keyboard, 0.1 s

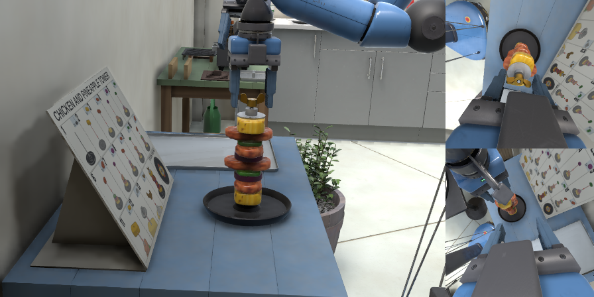R 42 146 1243, -15 83 -54, -96 0 27, 69. L 65 240 1101, 0 100 0, -99 0 -11, 58. Base. Camera 474, 1 30 96, 100 -3 0

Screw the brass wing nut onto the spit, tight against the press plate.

L> s1 q11
